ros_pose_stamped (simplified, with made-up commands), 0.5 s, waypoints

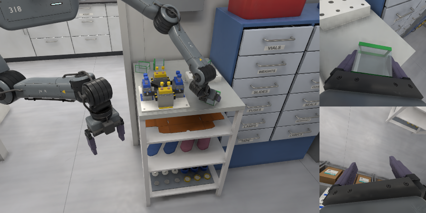R 463 14 132, 0 0 -100, 0 100 0, 94. L 393 638 29, -20 74 -64, 96 27 0, 83. Base. Camera 1000 -174 679, -64 49 -59, 62 79 -1
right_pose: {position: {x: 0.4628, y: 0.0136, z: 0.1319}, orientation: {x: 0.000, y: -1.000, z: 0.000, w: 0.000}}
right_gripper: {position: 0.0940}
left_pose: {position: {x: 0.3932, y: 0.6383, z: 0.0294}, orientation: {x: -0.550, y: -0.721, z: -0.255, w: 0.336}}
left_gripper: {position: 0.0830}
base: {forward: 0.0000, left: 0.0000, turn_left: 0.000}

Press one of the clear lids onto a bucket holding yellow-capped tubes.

right_pose: {position: {x: 0.4628, y: 0.0143, z: 0.1323}, orientation: {x: 0.000, y: -1.000, z: 0.000, w: 0.000}}
left_pose: {position: {x: 0.2916, y: 0.6197, z: 0.1560}, orientation: {x: -0.487, y: -0.855, z: -0.090, w: 0.153}}
left_gripper: {position: 0.0734}
base: {forward: 0.0001, left: 0.0000, turn_left: 0.000}
